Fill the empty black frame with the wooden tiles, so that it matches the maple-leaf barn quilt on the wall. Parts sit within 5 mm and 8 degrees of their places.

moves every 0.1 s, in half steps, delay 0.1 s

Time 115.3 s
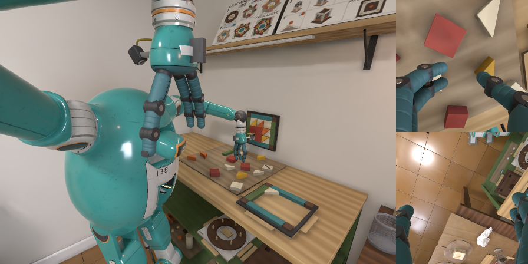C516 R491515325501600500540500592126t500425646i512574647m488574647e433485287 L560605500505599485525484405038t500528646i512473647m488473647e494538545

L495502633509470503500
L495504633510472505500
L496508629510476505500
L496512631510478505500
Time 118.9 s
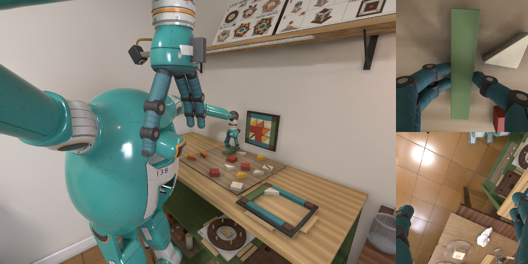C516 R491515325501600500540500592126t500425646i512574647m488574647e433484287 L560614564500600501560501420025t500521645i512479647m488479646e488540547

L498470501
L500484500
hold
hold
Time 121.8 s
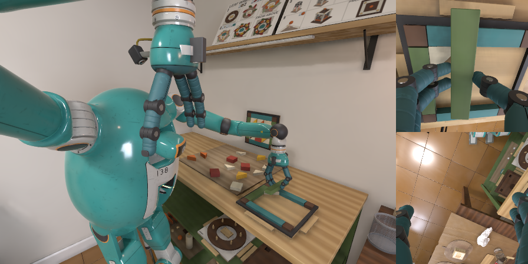C516 R491515325501600500540500592126t500425646i512574647m488574647e434485287 L589609434505599486563486424025t500521645i512479647m488479646e536560500

L522512395507500496500
L517512413505498494500
L511508442503498495500
L508506464501500497500
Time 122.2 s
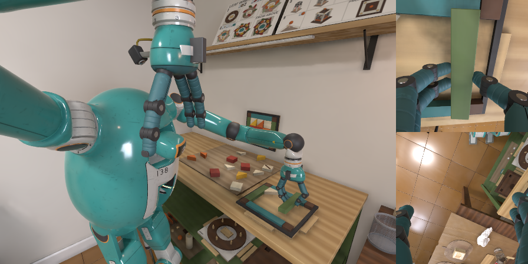C516 R491515325501600500540500592126t500425646i512574647m488574647e434485287 L594612412508599491563488423025t500521645i512479647m488479646e543560476

L505502484
hold
hold
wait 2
L509504489499500504500
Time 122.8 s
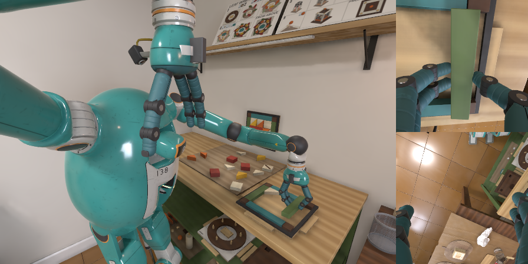C516 R491515325501600500540500592126t500425646i512574647m488574647e434485287 L595612409508599492563488423025t500521645i512479647m488479646e544560471

L517510480499500509500
L513516481
L508520491
L506514500
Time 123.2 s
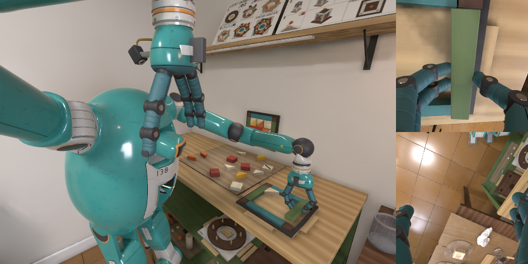C516 R491515325501600500540500592126t500425646i512574647m488574647e434485287 L597615406504599491564490423025t500521645i512479647m488479646e544559466

L505506503
L503506501503500495500
L499508498506500492500
L499512496506500494500
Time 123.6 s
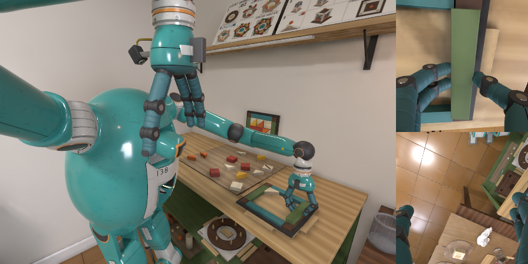C516 R491515325501600500540500592126t500425646i512574647m488574647e434485287 L598617406506599492564490423025t500521645i512479647m488479646e544559465

L498514494503500497500
L499512496501500497500
L499508498t500493498i500506498m500506498
Lt500498499i500502499m500502499
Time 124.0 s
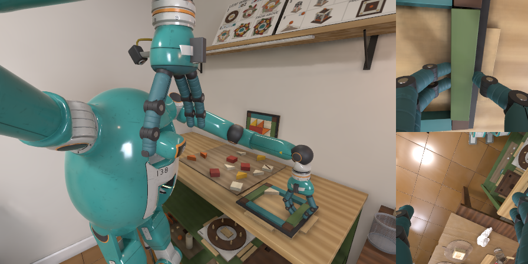C516 R491515325501600500540500592126t500425646i512574647m488574647e434485287 L598620405509599495563490423025t500521645i512479647m488479646e543560464

Lt500501500i500499500m500499500
Lt500502500i500498500m500498500
Lt500503500i500497500m500497500
Lt500502500
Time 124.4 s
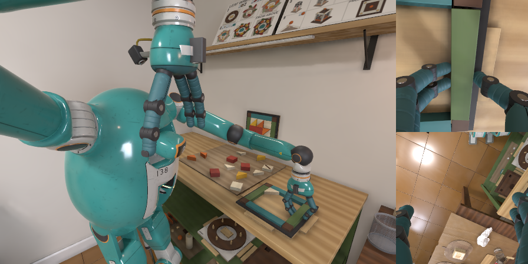C516 R491515325501600500540500592126t500425646i512574647m488574647e434485287 L598620405509599495563490423028t500523645i512478647m488478646e543561464

hold
hold
hold
L504500499
L505500496
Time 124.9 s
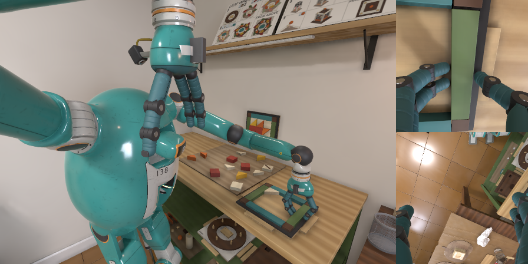C516 R491515325501600500540500592126t500425646i512574647m488574647e434485287 L598620405509599495563490423032t500525645i512476647m488476646e543561464

L503498495
hold
hold
hold
L499494503
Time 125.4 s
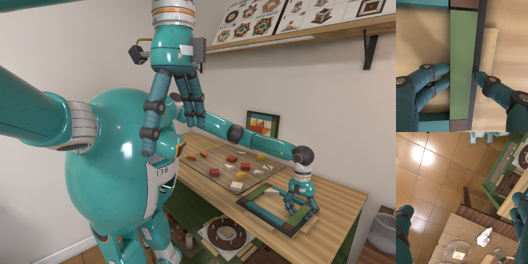C516 R491515325501600500540500592126t500425646i512574647m488574647e434485287 L599620405509599495563490423032t500525645i512476647m488476646e543560463

L497484503
L497460505e502492508
L497442505501498502500t500502500i500498500m500498500
L491454519495490506500
